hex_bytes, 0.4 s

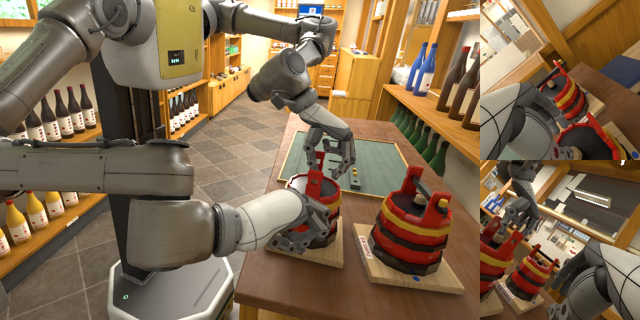R 116 297 347, 62 75 23, 70 -66 27, 21, tips 16 32 134, 26 69 136, 7 69 136, -11 43 71. L 201 278 551, 4 100 -2, -95 4 30, 26, tips 15 -29 134, 26 -71 135, 7 -71 135, -11 -44 71. Base. Camera 1267, 2 43 90, 100 -4 0

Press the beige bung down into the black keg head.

8098047FA800800800CCE8008008008008008008008008008008008007FC80A889800800800BF4800800800800800800800800800800800800800800800
